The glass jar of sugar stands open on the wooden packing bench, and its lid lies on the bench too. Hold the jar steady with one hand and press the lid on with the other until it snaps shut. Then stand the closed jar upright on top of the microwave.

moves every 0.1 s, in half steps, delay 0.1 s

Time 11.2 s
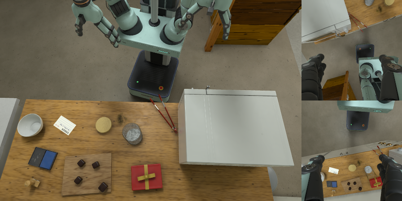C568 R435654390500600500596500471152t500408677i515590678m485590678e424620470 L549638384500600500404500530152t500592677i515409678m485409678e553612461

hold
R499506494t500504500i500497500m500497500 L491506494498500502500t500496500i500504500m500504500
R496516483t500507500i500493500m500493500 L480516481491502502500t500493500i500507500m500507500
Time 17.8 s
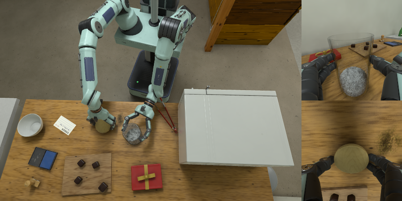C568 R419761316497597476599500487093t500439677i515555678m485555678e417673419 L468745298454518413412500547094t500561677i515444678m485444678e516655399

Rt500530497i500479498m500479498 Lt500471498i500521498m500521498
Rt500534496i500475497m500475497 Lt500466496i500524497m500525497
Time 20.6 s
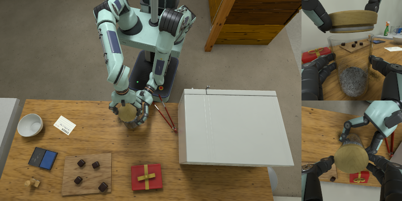C568 R463718322501597476600500504090t500441677i515553678m485554678e441656425 L464745322445517418417500556092t500559677i515445678m485445678e517649403

hold
hold
R498500500
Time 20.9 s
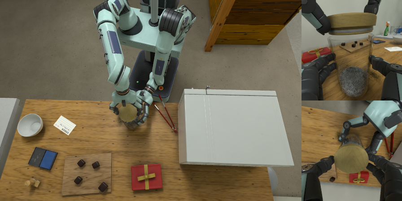C568 R463718322501597476600500505090t500441677i515553678m485554678e441656425 L464745322445517418417500556092t500559677i515445678m485445678e518649403

R500502500
R500506498
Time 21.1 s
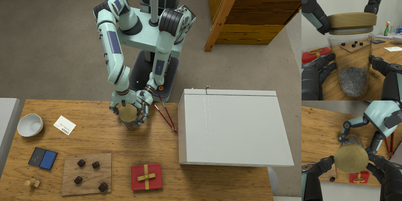C568 R463719322501597476600500505090t500441677i515553678m485554678e441656425 L464745322445517418417500556092t500559677i515445678m485445678e518649403

R500508500
R500510500
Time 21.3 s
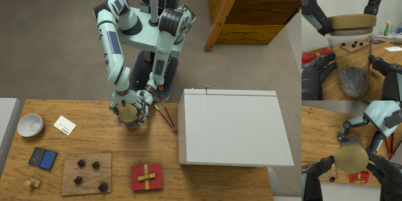C568 R463719322501597476600500505090t500441677i515553678m485554678e441656425 L464745322445517418417500556092t500559677i515445678m485445678e518649403

R500510500
R500512500
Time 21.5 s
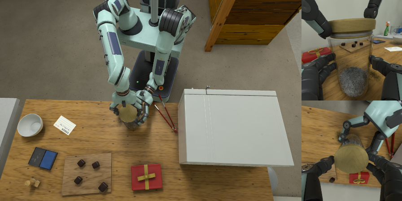C568 R463720322501597476600500504090t500441677i515553678m485554678e441656425 L464745322445517418417500556092t500559677i515445678m485445678e518649403

R500510500
hold
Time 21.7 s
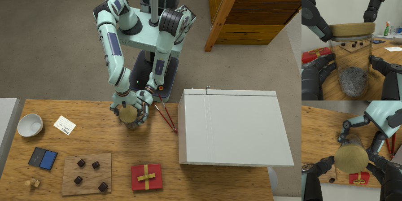C568 R463722322501597476600500505090t500441677i515553678m485554678e441656425 L464745322445517418417500556092t500559677i515445678m485445678e518649403

hold
hold
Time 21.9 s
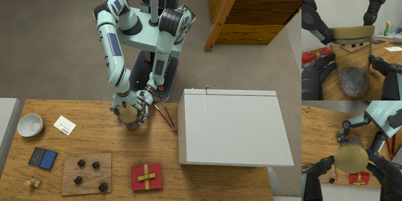C568 R463722322501597476600500505090t500441677i515553678m485554678e441656425 L464745322445517418417500556092t500559677i515445678m485445678e518649403

R500502502
R500506502
R500510500
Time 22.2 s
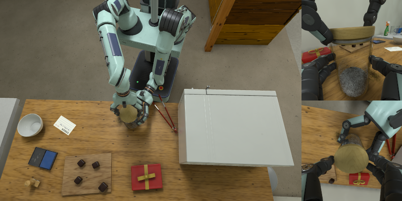C568 R463723322501597476600500505090t500441677i515553678m485554678e440656425 L464745322445517418417500556092t500559677i515445678m485445678e518649403

R500512500
hold
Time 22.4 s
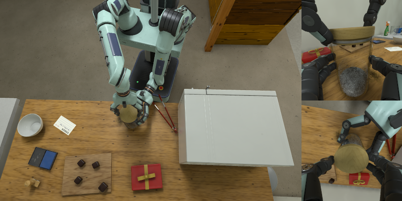C568 R463723322501597476600500505090t500441677i515553678m485554678e440656425 L464745322445517418417500556092t500559677i515445678m485445678e518649403

hold
R498516500
R498520500
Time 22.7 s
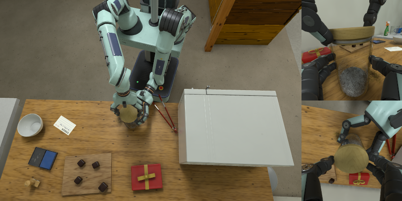C568 R463723322501597475600500505090t500441677i515553678m485554678e440656425 L464745322445517418417500556092t500559677i515445678m485445678e518649403

hold
hold
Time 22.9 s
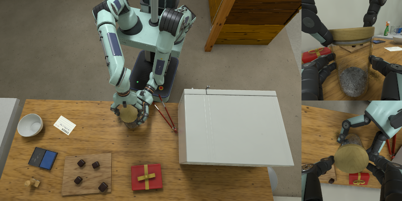C568 R464723322501597475600500505090t500441677i515553678m485554678e440656425 L464745322445517418417500556092t500559677i515445678m485445678e518649403

R498510500t500527497i500478498m500478498
R500504500t500509500i500492500m500492500
R500502500t500499500i500501500m500501500
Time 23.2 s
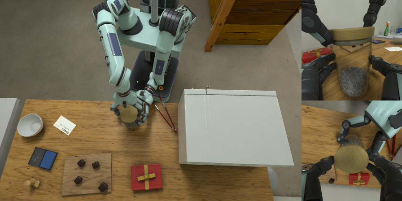C568 R464723322501597476600500505090t500441676i515553678m485554678e440656425 L464745322445517418417500556092t500559677i515445678m485445678e518649403

hold
Ri500501500m500501500
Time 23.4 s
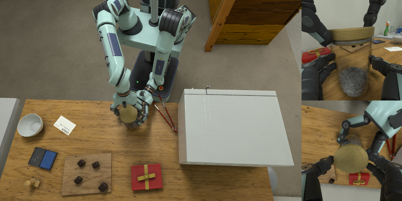C568 R463723322501597476600500505093t500439676i515555678m485555678e440656425 L464745322445517418417500556092t500559677i515445678m485445678e518649403

Rt500501500i500501500m500501500
Rt500498500i500503500m500503500
R502494502t500494500i500509500m500508500
R501474506t500490500i500512500m500511500
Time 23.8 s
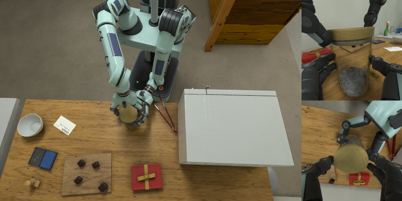C568 R463723322501597476600500504096t500438676i515556678m485557678e440656425 L464745322445517418417500556092t500559677i515445678m485445678e517649403

R496448516t500489500i500512500m500512500
R490426526t500490500i500511500m500511500
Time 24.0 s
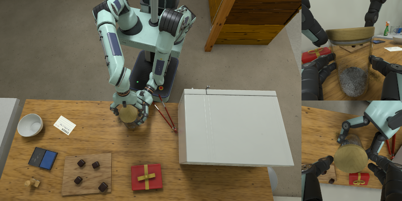C568 R463721323501597476600500505107t500433676i515563678m485563678e440655425 L464745322445517418417500556092t500559677i515445678m485445678e518649403

R474424541t500490500i500511500m500511500
R450438556t500492501i500511500m500511500
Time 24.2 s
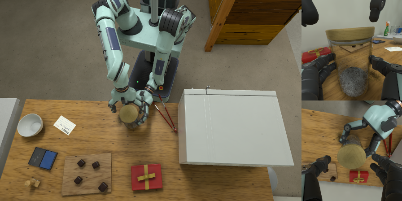C568 R462714325501597476600500505120t500426677i515569678m485570678e440652428 L464745322445517418417500556092t500559677i515445678m485445678e518649403

R429460566t500491501i500511500m500511500 L500490502
R422476570t500490500i500511500m500511500 L500470502
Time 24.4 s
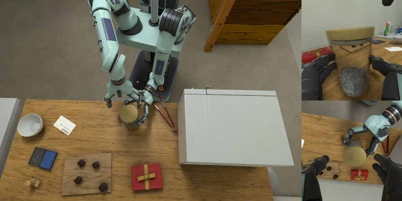C568 R458707331501597475600500505133t500420677i515576678m485576678e435645434 L464745322445517418417500556092t500559677i515445678m485445678e518649403

R420484572t500490500i500511500m500510500 L502440500
R419484574t500494500i500507500m500507500 L508412500e532438550
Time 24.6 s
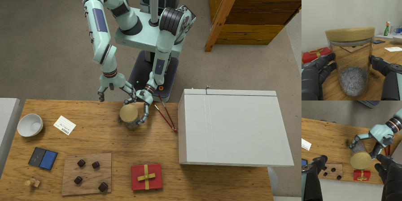C568 R449704338501597475600500505146t500415677i515584678m485584678e428637442 L464743322445517418417500556092t500559677i515445678m485445678e519647404

R420486572t500497500 L520398501e546430560
R420488572 L542398497e565432558
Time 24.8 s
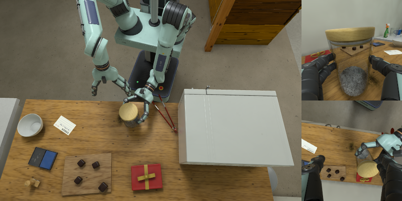C568 R441703346501597475600500505152t500409677i515590678m485590678e422632450 L465734322445517418417500556092t500559677i515445678m485445678e522641409

R426488565 L561406495e578440555
R436488557 L573410494e584448554
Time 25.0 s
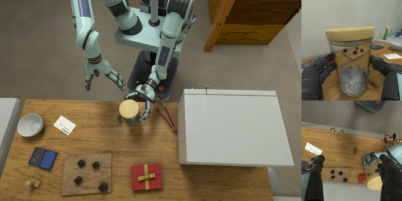C568 R432701353501597475600500505152t500408677i515591678m485591678e416628458 L469724322445517418417500556092t500559677i515445678m485445678e528633415

R448492548 L575412495e585454557
R461494536 L577414493500498500500e583460558
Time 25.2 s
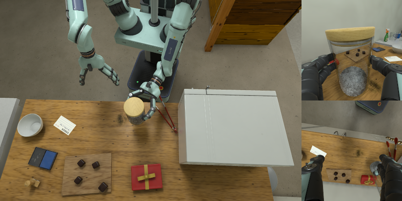C568 R425700359501597475600500505152t500408677i515591678m485591678e412626464 L476714321445517418417500556092t500559677i515445678m485445678e537628421

R477496521 L577416493500496500500e578466561
R490498510 L577416493500494500500
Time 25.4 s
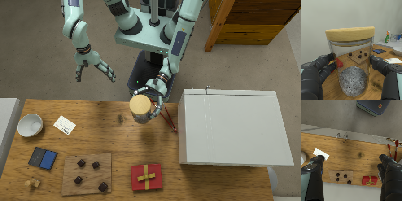C568 R421699363501597475600500505152t500408677i515591678m485591678e410624469 L485705321445517418417500555092t500559677i515445678m485445678e546623427

L575416495500494500500
L575414495500494500500
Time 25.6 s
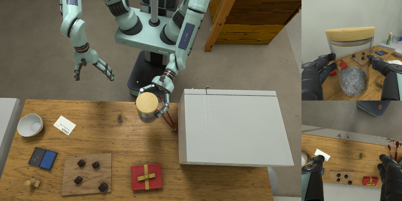C568 R419699365501597476600500505152t500408677i515591678m485591678e410624470 L493697320447518417416500554092t500559677i515445678m485445678e554620434

L577414493500494502500
L577414493500494502500
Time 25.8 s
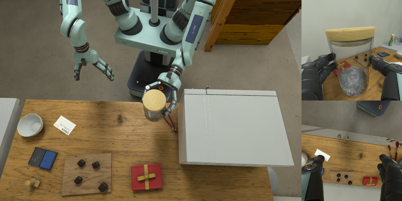C568 R419699365501597476600500505152t500408677i515591678m485591678e410624470 L501688319449518416415500552092t500559677i515445678m485445678e562618441

L577418493498494500500
L583424495498494500500
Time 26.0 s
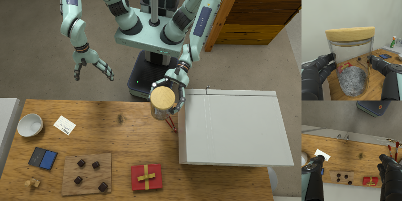C568 R419699365501597476600500505152t500408677i515591678m485591678e410624470 L509679319451517415414500550092t500559677i515445678m485445678e569618447

L590436494500494500500
L600452492500494500500
